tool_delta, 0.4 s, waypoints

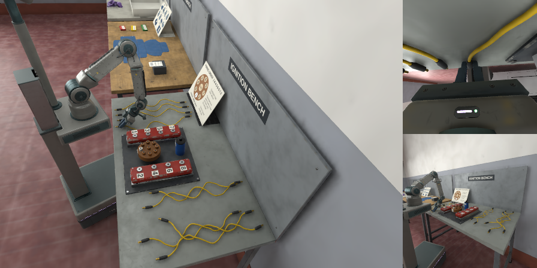R -449 1195 1231, -64 74 -20, 30 0 -95, 14. Base. Camera 1210, 6 71 71, 100 -9 0

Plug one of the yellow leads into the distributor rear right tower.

R492500491500501500486 B500500500
